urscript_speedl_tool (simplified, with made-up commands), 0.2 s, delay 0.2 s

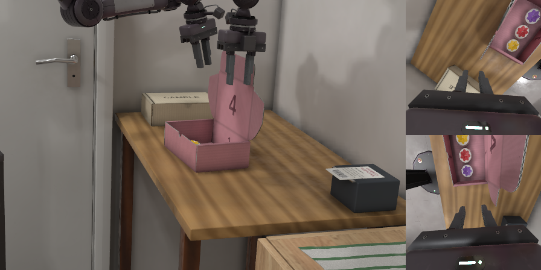R 108 335 1642, -1 100 -4, 92 3 39, 37. L 23 357 1981, 22 97 3, -66 17 -73, 24. Base. Camera 581, 2 28 96, 100 -6 0

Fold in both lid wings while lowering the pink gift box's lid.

right: speedl(in_tool([0.012, 0.125, 0.065, 0.03, -0.03, 0.00]), a=5)
right: rq_move(194)
left: speedl(in_tool([0.075, 0.005, -0.003, -0.32, -0.15, 0.54]), a=5)
left: rq_move(199)
set_base([0.000, 0.000, 0.00])
